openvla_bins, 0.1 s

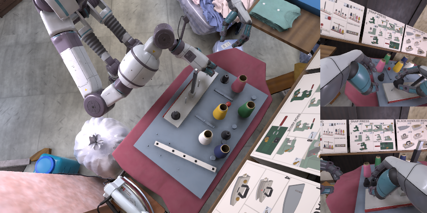R 217 -184 923, 59 8 80, 50 74 -44, 18, tips 22 38 153, 34 75 155, 9 77 154. L 310 -295 931, -36 82 44, -83 -49 25, 38, tips 21 -29 153, 33 -87 155, 9 -87 154. Base. Camera 1736, -8 -34 -94

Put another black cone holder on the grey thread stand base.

129 130 134 128 128 128 6 128 128 128 128 128 128 128 128 128 128 128 128 128 128 128 82 128 128 128 128 128 128 128 128 128 128 128 128
